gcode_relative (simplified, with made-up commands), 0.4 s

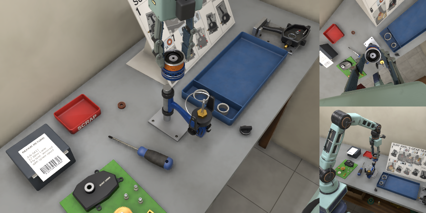R 504 -129 253, 1 0 -100, -33 -94 0, 55. Base. Camera 138 285 746, 44 -44 -78, -72 -69 -2

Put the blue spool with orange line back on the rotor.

G91 G1 X-80.1 Y5.2 Z5.6 A0.1 B0.1 C8.1 S46.5
